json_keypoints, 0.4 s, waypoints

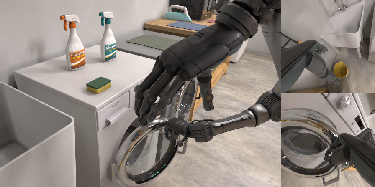R 511 -474 576, 5 -36 -93, 38 -85 36, 0, tips 18 48 147, 21 62 149, 8 52 81, -12 49 72, -25 48 65. L 709 -14 1073, 0 0 -100, -100 0 0, 114, tips 18 13 147, 25 -124 148, 5 -124 149, -15 -125 145, -33 -123 122. Camera 859 302 1291, -21 -85 -49, -98 21 4
{"right": {"points": [504.7, -430.5, 688.1, 507.1, -465.7, 572.9, 514.6, -482.7, 580.0], "thumb": [17.5, 47.8, 147.1], "index": [20.7, 62.2, 149.3], "middle": [7.9, 52.2, 81.5], "ring": [-12.2, 49.0, 72.1], "little": [-25.4, 47.8, 65.3]}, "left": {"points": [709.2, -13.8, 1193.4, 641.9, -13.6, 1073.5, 776.1, -13.5, 1073.2], "thumb": [17.9, 12.6, 147.0], "index": [25.1, -124.1, 148.4], "middle": [4.7, -124.5, 149.1], "ring": [-14.9, -125.3, 144.6], "little": [-33.4, -123.0, 122.4]}}

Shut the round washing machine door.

{"right": {"points": [503.0, -488.6, 687.0, 522.8, -521.3, 572.8, 533.9, -536.0, 580.7], "thumb": [17.9, 51.2, 146.1], "index": [20.5, 59.4, 149.1], "middle": [7.8, 52.3, 82.2], "ring": [-11.5, 49.4, 72.7], "little": [-25.5, 47.9, 65.9]}, "left": {"points": [709.2, -12.5, 1193.3, 642.0, -12.5, 1073.4, 776.2, -12.4, 1073.3]}}
